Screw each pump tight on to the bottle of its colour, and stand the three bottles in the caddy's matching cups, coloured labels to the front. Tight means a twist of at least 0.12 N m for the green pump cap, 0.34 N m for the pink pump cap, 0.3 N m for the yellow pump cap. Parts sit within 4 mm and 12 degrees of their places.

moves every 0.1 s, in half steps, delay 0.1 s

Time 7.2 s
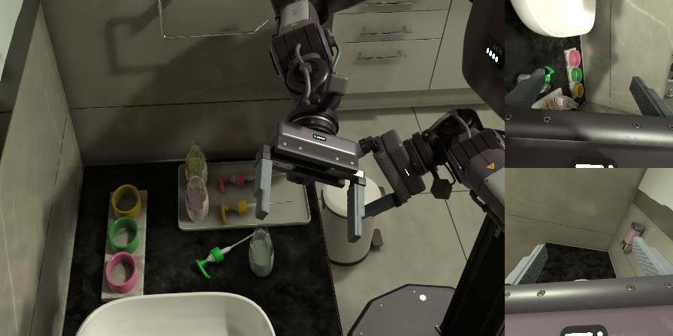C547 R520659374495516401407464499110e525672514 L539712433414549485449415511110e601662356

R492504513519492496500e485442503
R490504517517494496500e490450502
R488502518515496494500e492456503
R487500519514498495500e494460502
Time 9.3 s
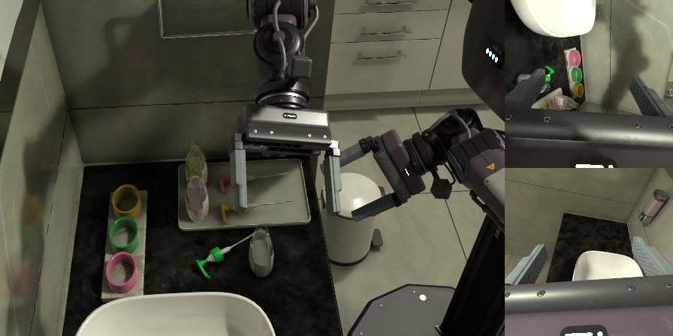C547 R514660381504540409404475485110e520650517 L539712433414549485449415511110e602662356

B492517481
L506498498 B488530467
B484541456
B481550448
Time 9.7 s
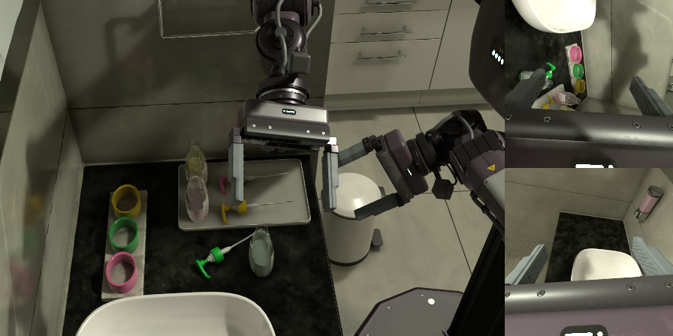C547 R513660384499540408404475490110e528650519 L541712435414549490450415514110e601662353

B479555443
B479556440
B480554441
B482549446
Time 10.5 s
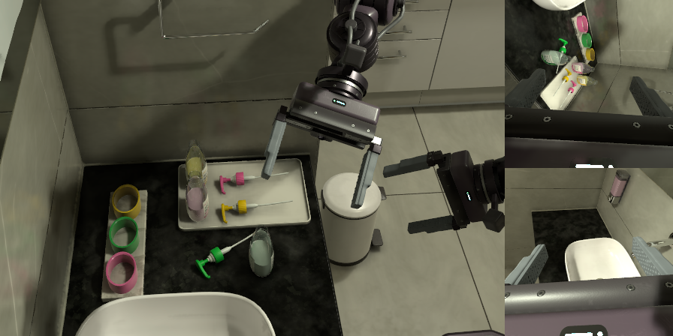C547 R522660389471541413405475520110e577650515 L564712429414549517457414528110e595662335

B504501494
B512501486
B521503475
R498502497502500499500 B529505465
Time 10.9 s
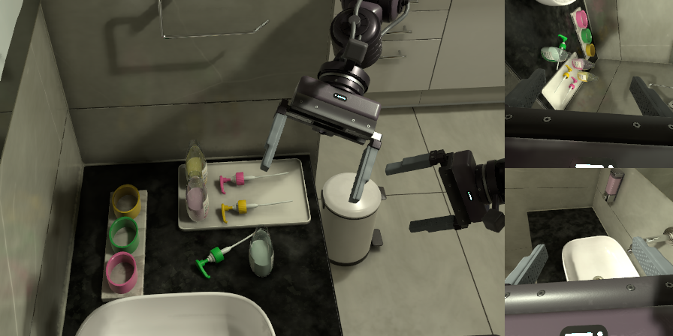C547 R520660394468540414406475523110e578650516 L563712432415549520458415530110e590663336

B535506457
B539507451
B542508448
B543507447
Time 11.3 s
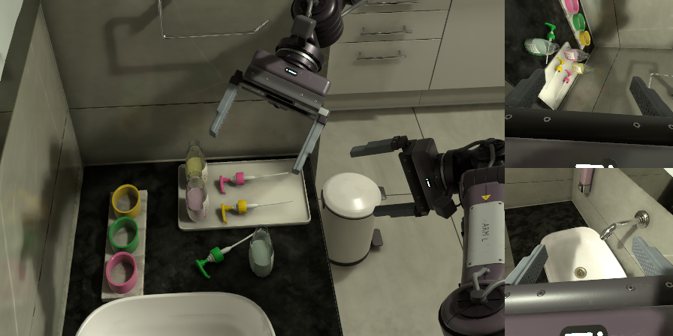C547 R500660409457541419410475535110e575649523 L548712441418549530462415535110e564662343

B542506447
B539506450
B535506456
B530505463
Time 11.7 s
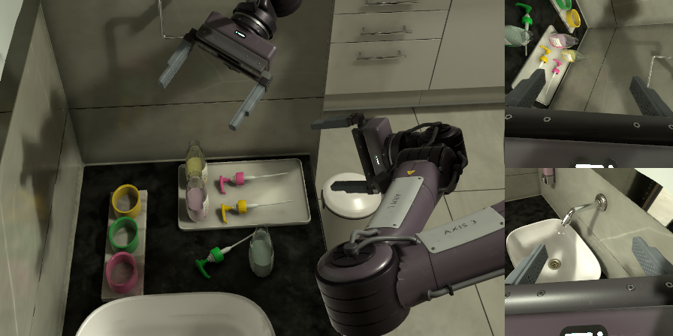C547 R481660433445541427416475549110e573649534 L533712457424549543468415541110e533662358

B523504472
B515503482
B506501492
hold
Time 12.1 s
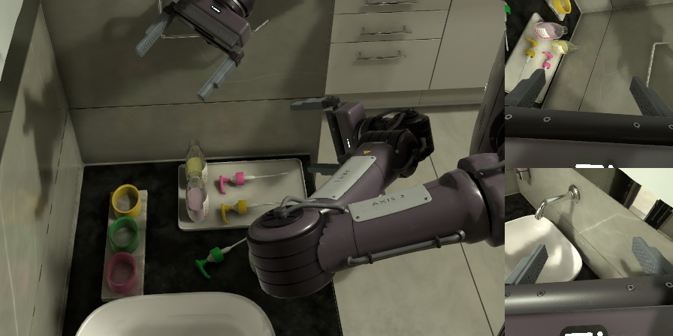C547 R471661448439541432421475556110e572649540 L525712467428549550472415544110e516662368

hold
hold
hold
hold
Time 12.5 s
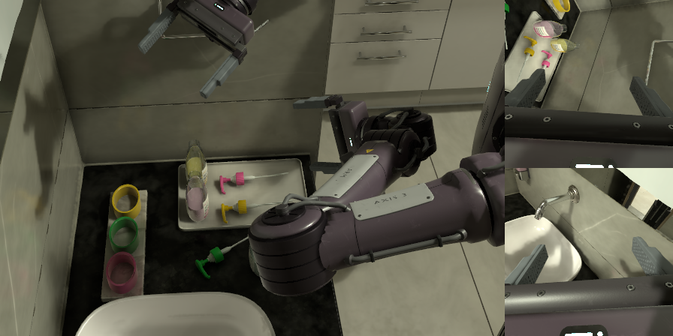C547 R473660448439541433421475556110e572649540 L527712467428549550472414544110e516662369

hold
hold
hold
hold
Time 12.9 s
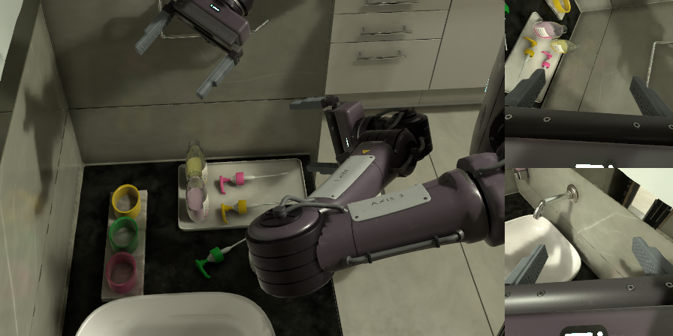C547 R471660448439541432421475556110e572649540 L525712468429549550472415544110e516662368

hold
R502504499 L502504499e502510496
R500512500e498512497 L500512500e502514496
R502520499e498522497 L500520500e502522496
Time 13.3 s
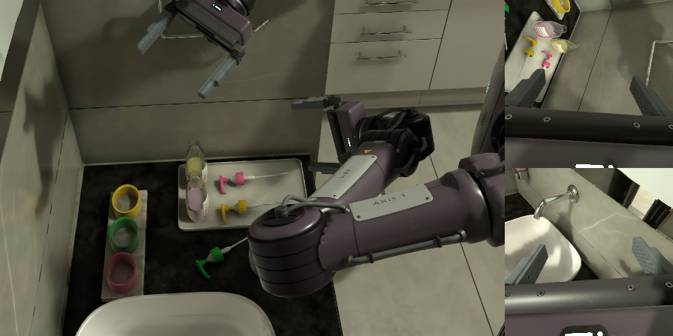C547 R472660448439541433421475556110e572650540 L526712468429549550472415544110e516663368

R502526499e498528497 L502528499e500528497
R504536499e498536497 L503536498e499532498
R504542499e499542498 L504542499e498534501
R504546499e499544498 L504546499e498536504
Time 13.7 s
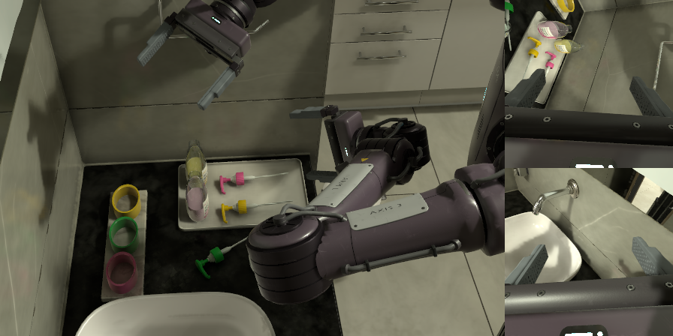C547 R471667448439541433421475556110e572656540 L526719467429549550472415544110e516667369

R502544499e498544497 L502544499e500540500
R502538499e498542497 L502540499e500542497
R503536498e498540497 L502538499e501544494
R504538499e498542497 L503540498e503548493
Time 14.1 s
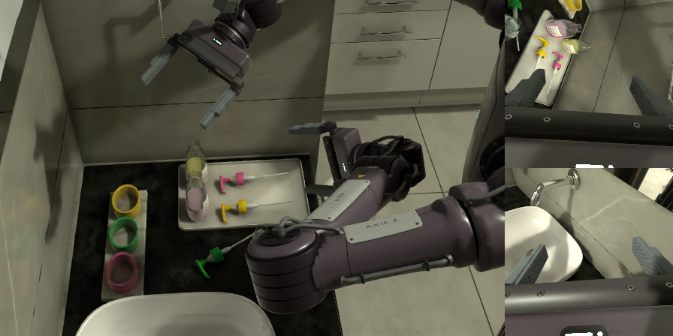C547 R471677448439541433421475556110e572665540 L526729468429549550472415544110e515675370

R504540499e498542497 L503540498e502544496
R502534499e498536497 L502534499e500536497
R502532499e498532497 L503532500e499534498
R503538500e498538497 L503538500e500540497
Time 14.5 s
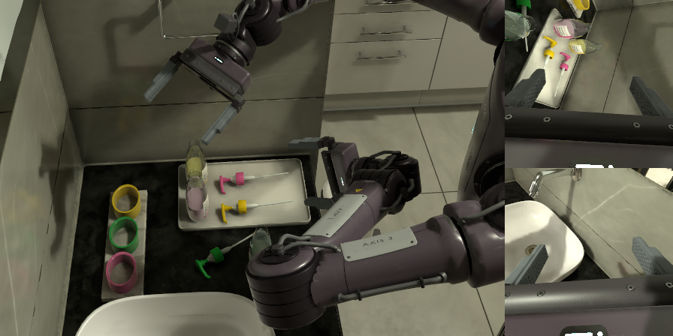C547 R472685448439541433421475556110e572674540 L526737467429549550472415544110e516684370

R503536500e498540497 L502536499e503544493
R502532499e498536497 L502534499e501538494
R503534498e498536497 L503536498e500538497
R503536498e498538497 L503536498e500540497
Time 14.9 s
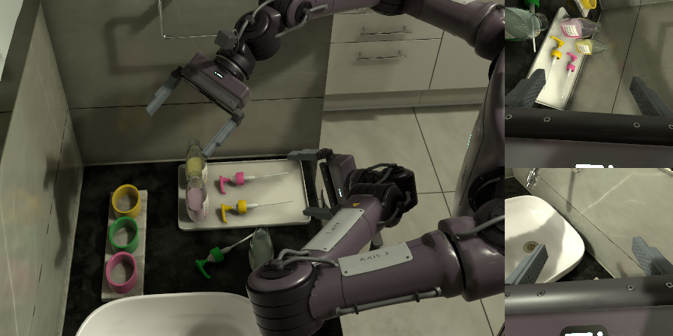C547 R471694448439541433421475556110e572682540 L526745468429549550472415544110e516692370

R503536500e498538497 L502536499e500540497
R503532500e498536497 L502532499e501540494
R502534499e498536497 L503536500e500538497
R503536498e498538497 L502538499e500540497
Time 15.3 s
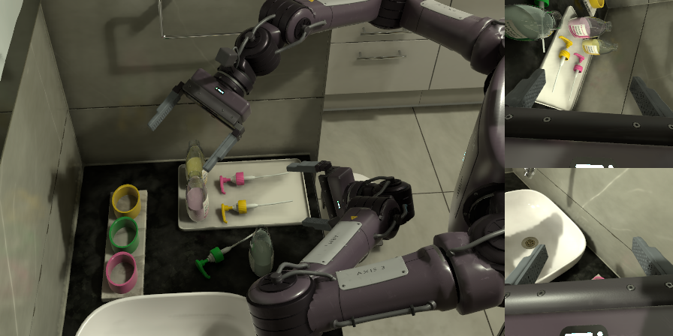C547 R472702448439541433421475556110e572690540 L526753468429549550472415544110e516700370

R503536498e498538497 L502536499e501542494
R503536500e499538498 L503536498e501544494
R503540500e498542497 L503540498e500546497
R502544499e498546497 L502544499e502546499
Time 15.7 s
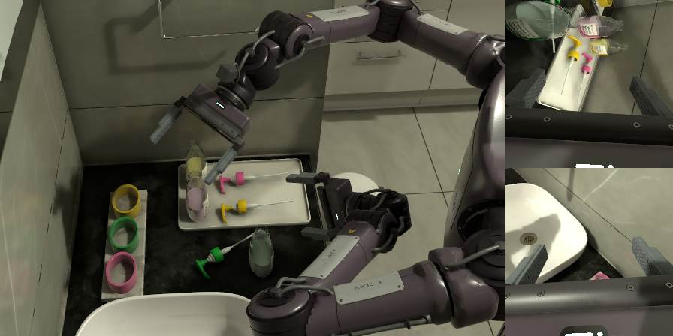C547 R472710448439541433421475556110e572698540 L526762467429549550472415544110e516709369

R502540499e498542497 L503540500e502540499
R502532499e499536498 L503534500e500536497
R504534499e499536498 L502534499e499540496
R504538499e499540498 L502538499e503546493
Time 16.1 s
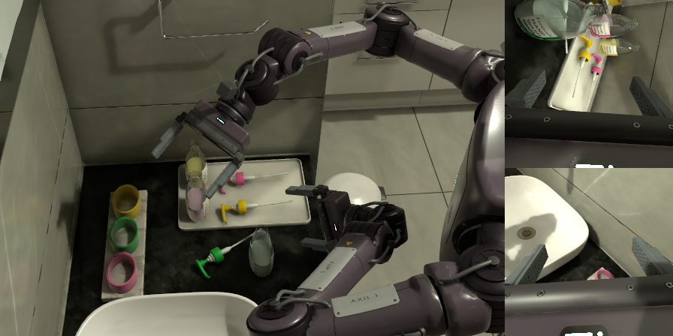C547 R471719448439541433421475556110e572707540 L526771468429549550472415544110e516717370

R502536499e498540497 L502538499e501544494
R502528499e495536496 L502530499e505550489
R502520499e496528498 L502520499e505546487
R503510498e498516497 L502512499e503526493
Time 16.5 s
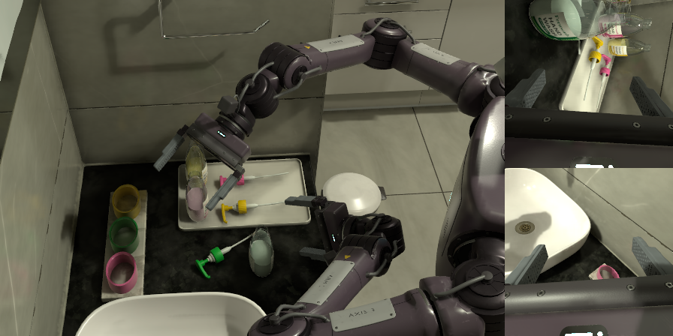C547 R472727448439541433421475556110e572715540 L526778468429549550472415544110e516727369

hold
hold
R503500500
hold
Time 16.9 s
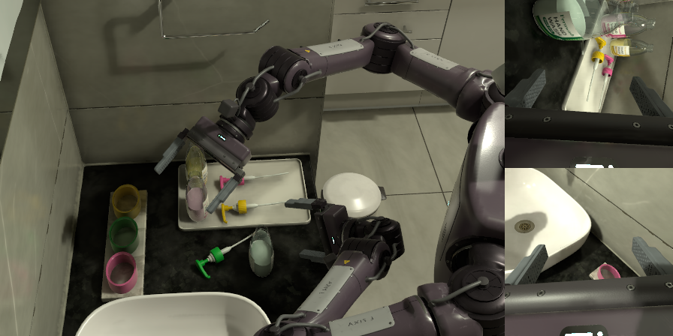C547 R472728448439541433421475556110e572717540 L526780467429549550472415544110e516730368

hold
R509508503504502495460 L503504498496506501472
R518518509510506486460 L502506496491512501500
R533532516519510475460 L503512493486522500500
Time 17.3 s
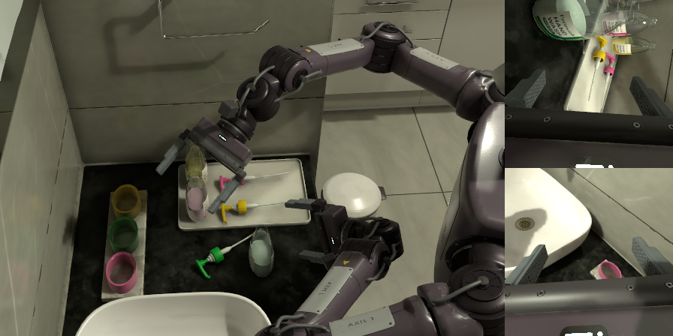C547 R473730449439544434421476557110e572717540 L526781467430550551473416547110e516730367

R549546522527516462500 L505518489478534503500
R561558528532522451500 L505522487471542508500e518506439
R569566532536526446460e474442462 L501520484467546516500e516492450
R566572535537526445468e471428452 L499516481465540527500
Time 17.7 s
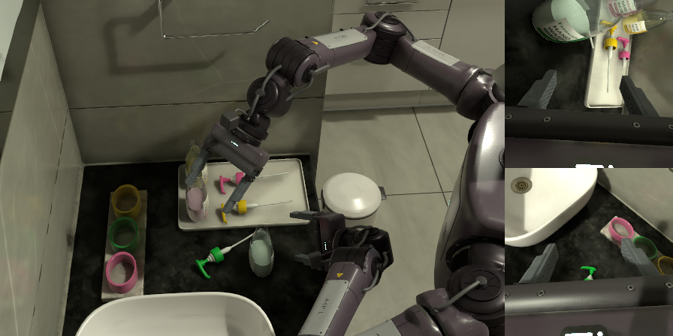C547 R483740454449573453424488564075e570709538 L526784465442557558492425566082e519732357

R557574533536526446500e470422440 L496508481467530537500
R535578529530526452500e470430428 L492500479465514548500
R510586522526522460500e465448415 L488492476463502555500
R488594514522518468500e459472402 L490488475460494557500e490530563
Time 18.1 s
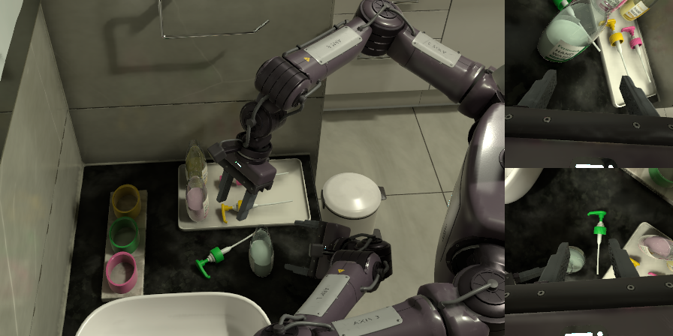C547 R493758461475595481435498576050e564694526 L525786461435553554525449582082e516719361

R470596506518516473500e454496388 L490486475457490554500e496550554
R466588504516512477500e456522387 L494488477459488546500e503556542
R472574505513510481500e462542393 L495488482465488534500
R482554503510508486500 L498492487474492523500
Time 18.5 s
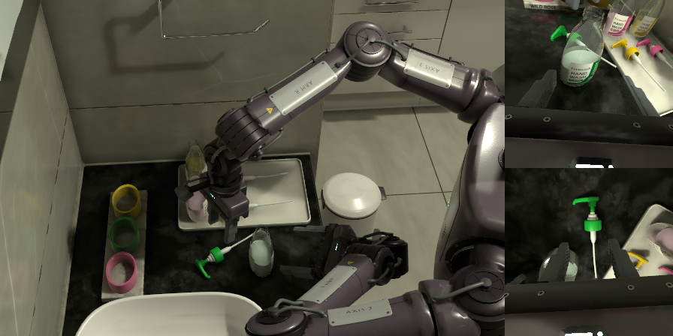C547 R486778462495600496443500582050e555692504 L522783456414539534532487594082e515727373

R491532501505506494500 L501496494483496514500
R498512501503502498500 L502498499493498507500
hold
L503498500
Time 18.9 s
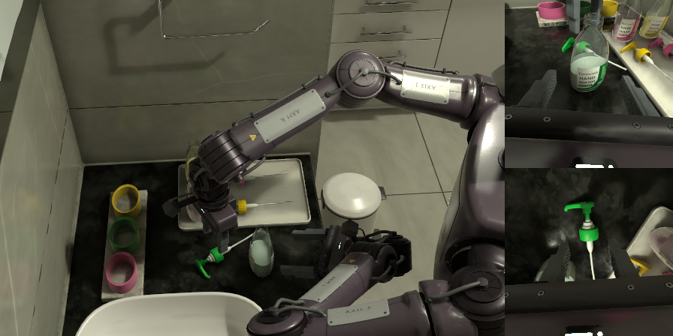C547 R484784462500600500446500584050e552699491 L522782454410534528530500596082e516732376

hold
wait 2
R505500504 L502498503
hold
L502500503
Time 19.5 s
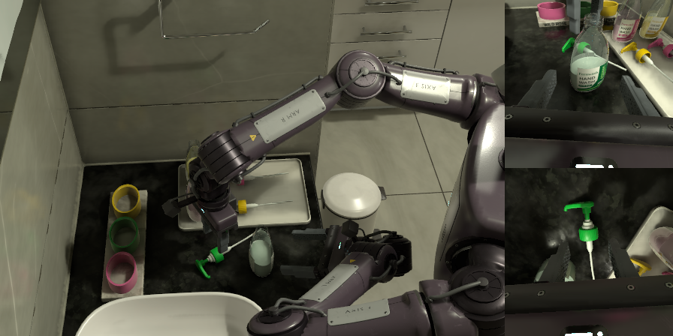C547 R484784462500600500446500584050e552699491 L522782454410534528529500596082e516732376

R504498502
hold
hold
R503510500498500501500 L494502502500498500500
R503524500 L483506507500494500500
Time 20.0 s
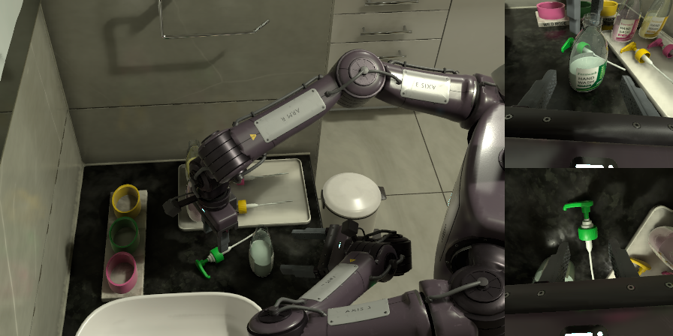C547 R484784463500600500446500584050e552699492 L522782455410534528530500596082e516732377

R504540499 L469512512498490501500
R503552500 L457516515498488501500
R504552502 L453516513500488500500
R504542499 L456512511500490500500
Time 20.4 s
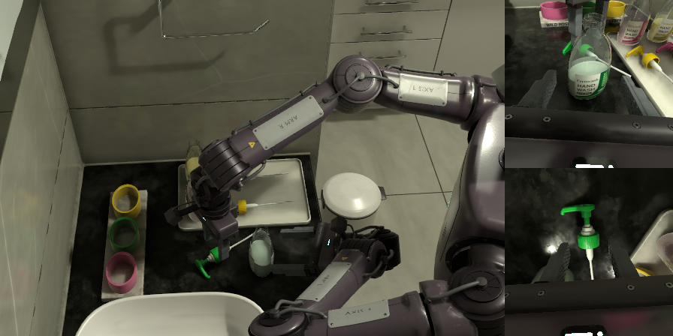C547 R484792463500600500446500584050e551703492 L515785457408534521523501597082e516735377

R504528499 L462510509500494500500
R503516500 L466508507500496500500
L476506504500496500500
L485504503
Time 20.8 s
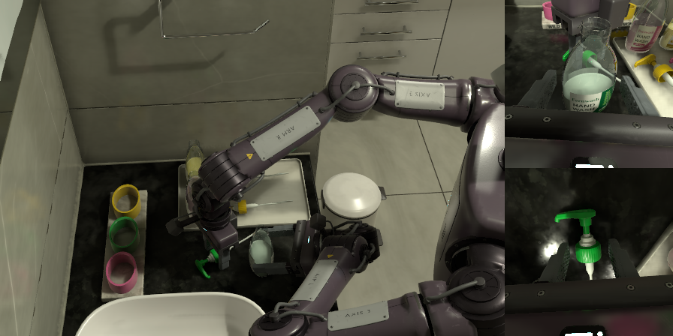C547 R484799463500600500446500584050e550708491 L505788459407534516517500598082e517736377

R506498501
hold
hold
R503498500500502500500
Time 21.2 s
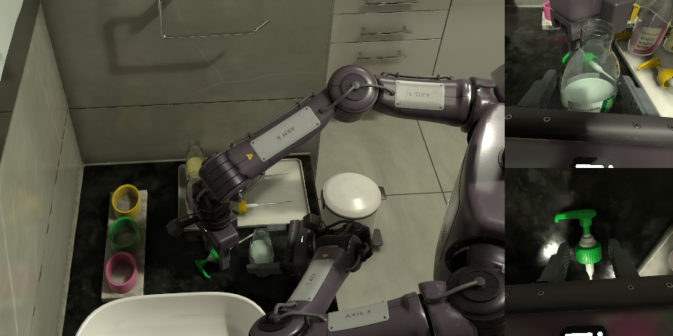C547 R484800462500600500446500584050e550708492 L503788459407534515516500599082e517736377

hold
hold
R504498502500500500460 L503498500500500500460
R504498502500500500460 L503498500500500500460
R503498500500500500460 L503498500500500500460
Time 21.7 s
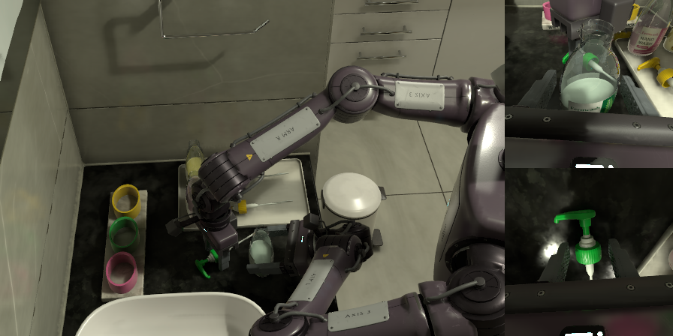C547 R484800463500600500447500585050e550708491 L503788459407534515516500599082e517736376

L501500502500500500460
R504500499498500501460 L501500502500500500460
R506500501498500501469 L503500500500500500490
L503500500500500500490
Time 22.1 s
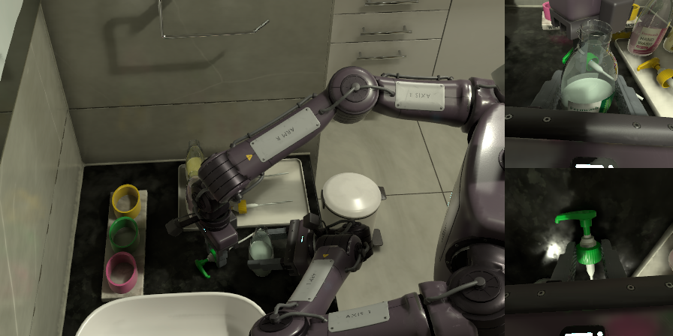C547 R484800462500600499447500585031e550708492 L503788459407534515516500599063e517736376

L503500500500500500490
R504498502 L503498500
R504488502 L503492500
R504472502503500500500 L507482500
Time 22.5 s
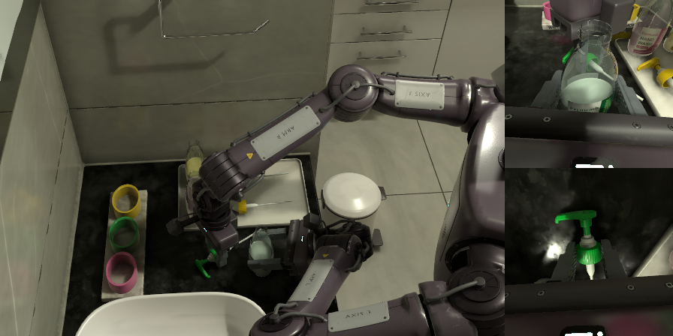C547 R484800462500600499447501585031e550708492 L503788459407535515516500599062e517736376

R504448502501500502500 L521470502500508500500
R508428501500498503500 L537466504501520502500
R519416503492494510500e516446557 L551474506501532502500
R532414504485490517500e531442600 L562488508500540500500
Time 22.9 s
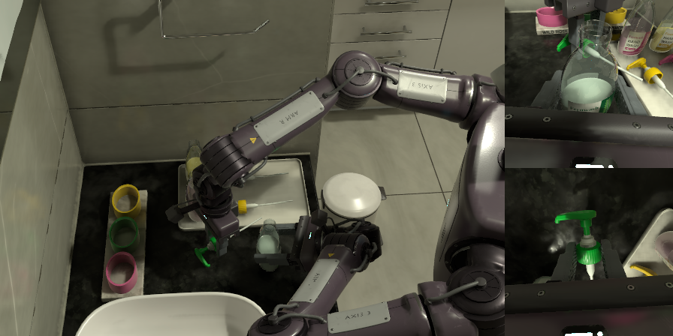C547 R485787462497600499446499584031e551702494 L509782459409534525527500596062e516733374

R545418505479486526500e547468633 L555496508500536500500
R552426505474484533500e561498643 L536500506498524501500
R556424503469480536500e579508642 L521502502498514501500
R566416500464478540500e604512639 L510500500
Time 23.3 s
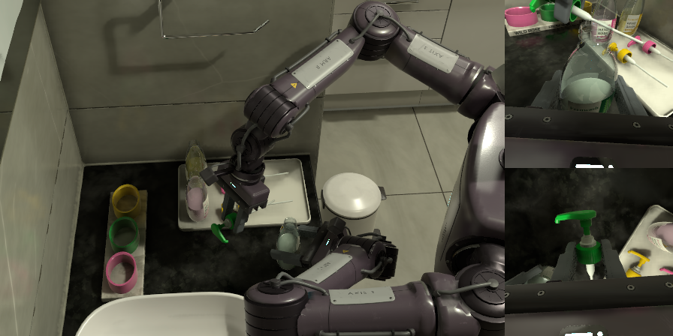C547 R494770464477596482437500578031e562694522 L518782461418534545548500588062e513718379

R576406501458476541500e627524633 L504498499
R580402500455474541500
R582402499453472540500 L502498499500500500500
R582406499451472539500
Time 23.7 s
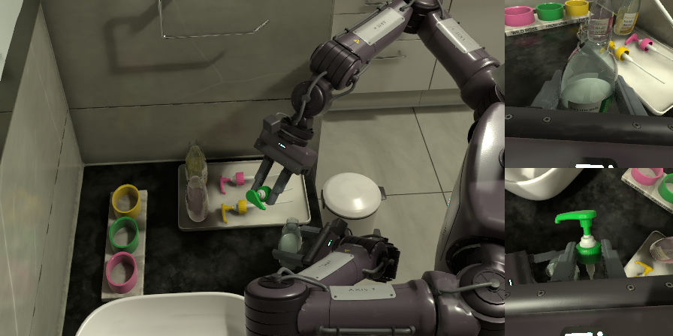C547 R510749464456574449424500565031e589698551 L519782461418534546549500587062e513716380

R571414494447472537500
R555430481444472534500
R533452470441470534500
R510474462438470531500e503546500
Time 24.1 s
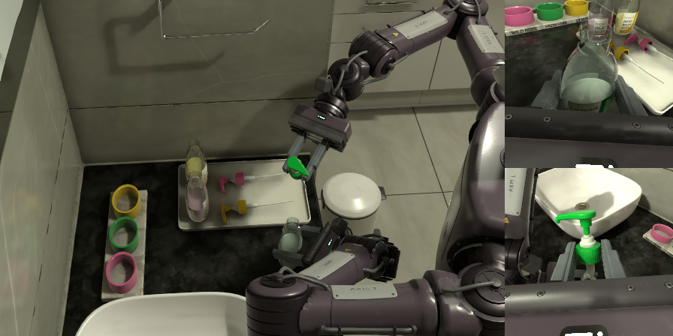C547 R524732462454534418413500549031e618711562 L519782461418534546549500587062e513716379

R496492463447476525500e468540496
R496500473461484517500
R500502483477490509500 L503498498
R503502491491494504500
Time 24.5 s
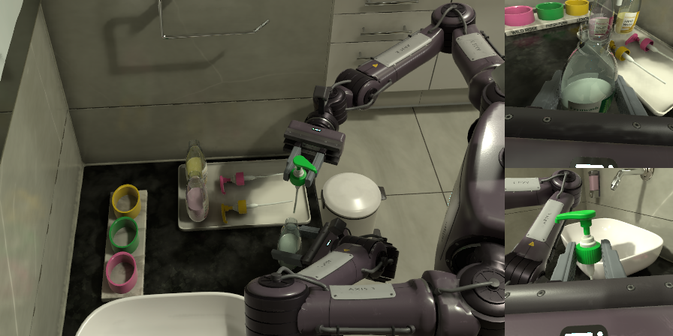C547 R523730456465497406406500535031e615720561 L519782461418534546549500587062e513716379

R504500495497498502500
hold
R500500497
hold
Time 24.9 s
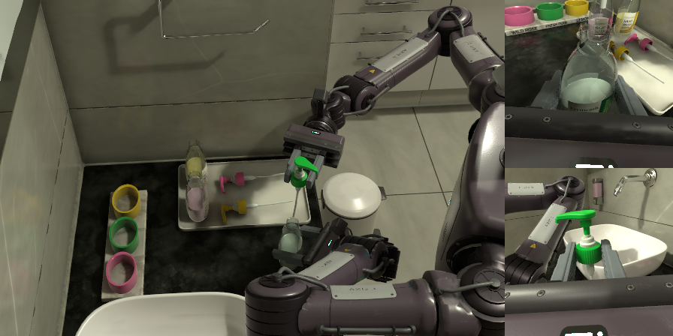C547 R524730456467493406406499534031e614721561 L519782461418534546549500587062e513716380

hold
R501500494 L500498497
R500500493 L501498494
R498498494
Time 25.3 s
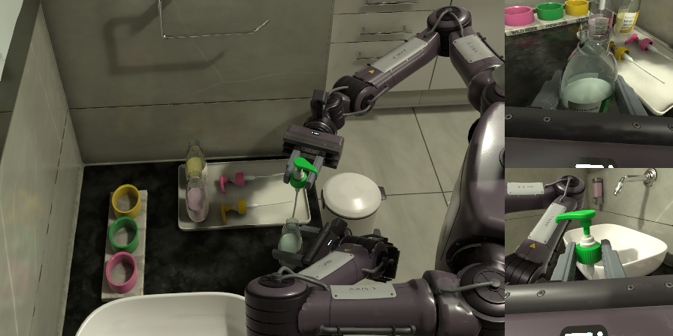C547 R523730455467493406406499533031e614722561 L519782461418534546549500587062e513716380

hold
hold
hold
R503506498
R503516498
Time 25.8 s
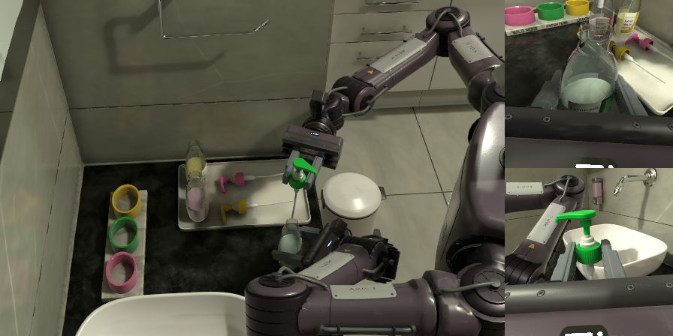C547 R523730455467493406406499534031e613722561 L519782460418534546549500587062e513715379

R502530499
R500542497
R500556497502500499500
R499566498505500497500
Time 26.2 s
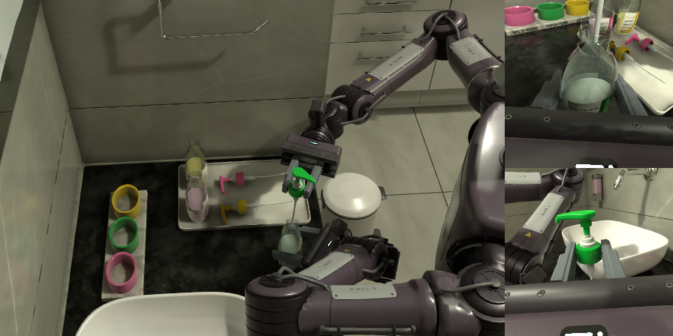C547 R523738455467493406406499534031e612724560 L519782460418534546549500587062e513715379

R499566498511500495500
R499564496515500494500
R499556496520500493500e483494497
R499546496524500493500e484486499
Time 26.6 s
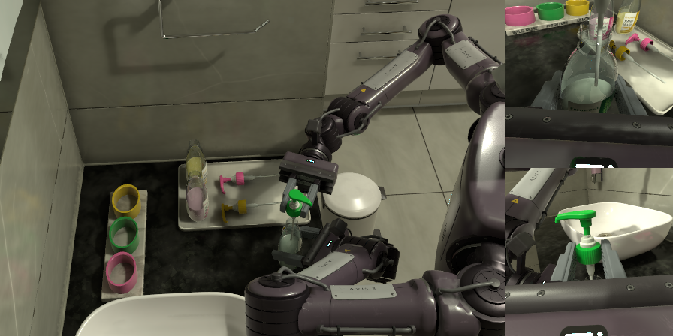C547 R522753455467503406406500533031e610726560 L519782460418534546549500587062e513715379

R501532494520500493500e484484499
R501518494512500496500e489494498
R500506497506500498500e494498499
hold
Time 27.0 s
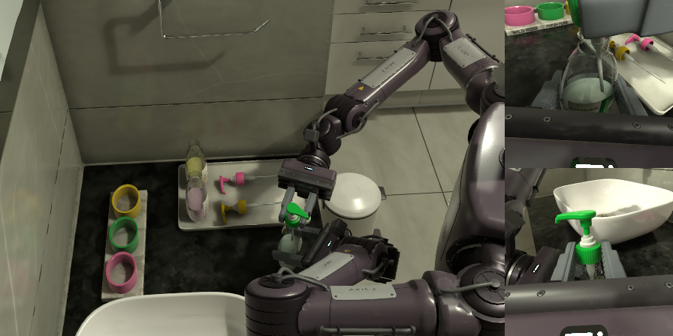C547 R522759454467516407406500533031e608724559 L519782460418534546549500587062e513716379

hold
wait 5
R500504497
R499508496501500502500
R500506497
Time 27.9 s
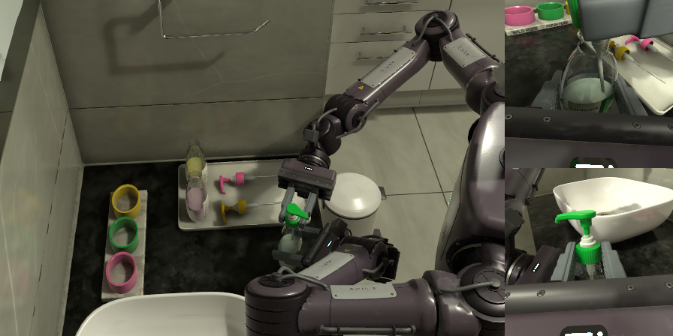C547 R522759454467516407406500533031e608724559 L519782460418534546549500587062e513715379

R503504500
R503500505
R503498505
R503498505
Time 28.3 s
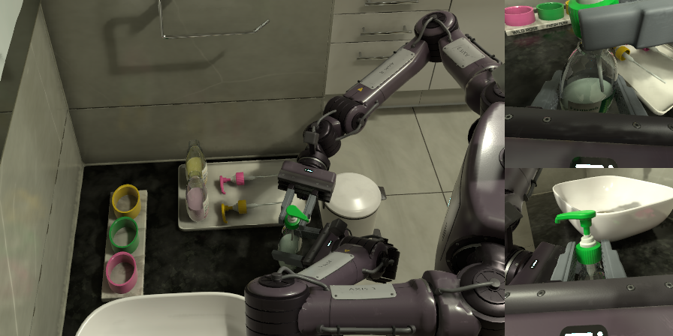C547 R522760455467516407406499533031e608724559 L519782460418534546549500587062e513715379

R503500505500500500500
R503502505494500502500
R502502503491500504500
R502504503488500504500
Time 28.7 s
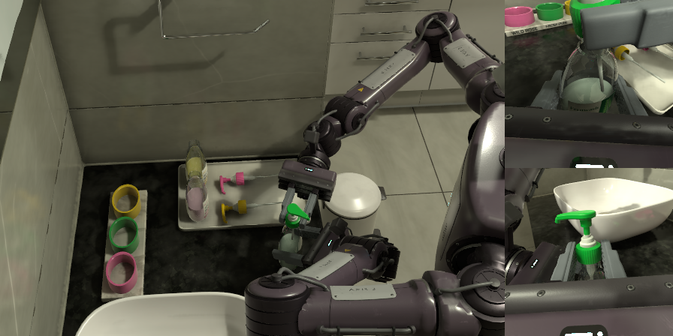C547 R522760455467513407406499533031e608725559 L519782461418534546550501587062e513716379

R502504503485500506500
R503506500483500507500
R502506499482500505500
R502504496486500505500
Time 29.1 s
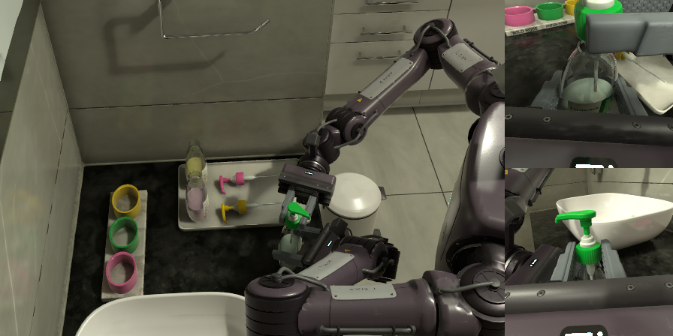C547 R522761456467501406406499533031e608729559 L519782461418534546550501587062e513716379

R501504494492500503500
hold
L502498499
hold
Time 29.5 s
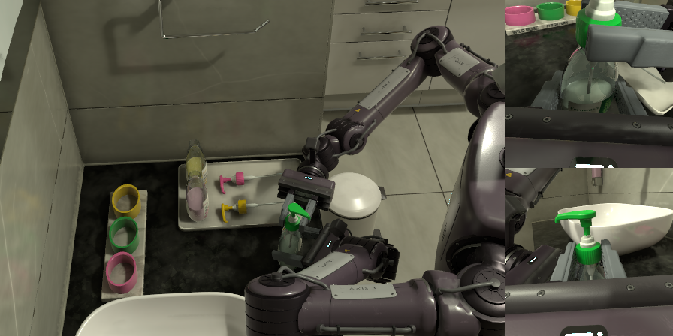C547 R522762455467494406406499533031e608733558 L519782460418534546549500587062e513715379

hold
R500498497500500500514
hold
hold
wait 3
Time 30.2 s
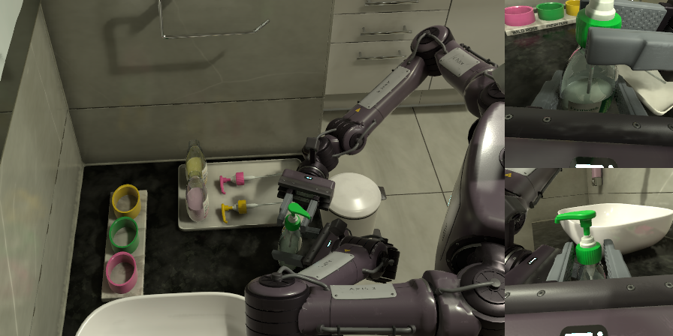C547 R522762455467494406406499533044e608733558 L519782460418534546549500587062e513715379

R502500499
hold
R503500505
R509498516
R512494528508500504500
